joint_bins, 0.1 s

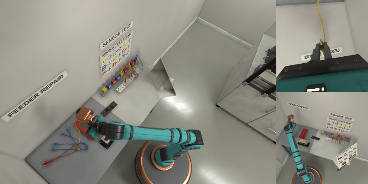R joints -42 -3 76 -26 54 29, 630 414 444, 81 26 -52, -31 95 0, 13. Camera 302 538 1339, 22 -48 -85, -77 -62 15

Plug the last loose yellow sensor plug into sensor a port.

128 128 128 128 128 128 0
